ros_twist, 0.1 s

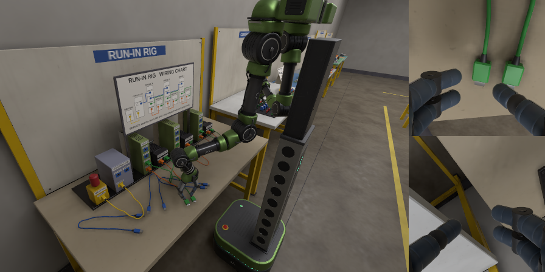R 345 -449 244, 41 8 -91, 41 88 26, 30, tips 0 -24 146, 12 23 146, -12 23 147. L 229 499 59, -2 20 -98, -38 -91 -17, 31, tips 0 24 145, 12 -23 147, -12 -23 146. Base. Camera -258 1066 843, 50 -71 -50, -80 -60 5

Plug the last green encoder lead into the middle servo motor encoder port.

right_twist: {linear: {x: 0.000, y: 0.000, z: 0.000}, angular: {x: 0.00, y: 0.00, z: 0.00}}
right_gripper: {position: 0.030}
right_thumb: {thumb_x: 0.000, thumb_y: 0.000, thumb_z: 0.000}
right_index: {index_x: 0.000, index_y: 0.000, index_z: 0.000}
right_middle: {middle_x: 0.000, middle_y: 0.000, middle_z: 0.000}
left_twist: {linear: {x: 0.014, y: 0.010, z: -0.038}, angular: {x: -0.17, y: 0.13, z: -0.04}}
left_gripper: {position: 0.030}
left_thumb: {thumb_x: 0.000, thumb_y: 0.000, thumb_z: 0.000}
left_index: {index_x: 0.000, index_y: 0.000, index_z: 0.000}
left_middle: {middle_x: 0.000, middle_y: 0.000, middle_z: 0.000}
cmd_vel: {linear: {x: 0.000, y: 0.000}, angular: {z: 0.00}}
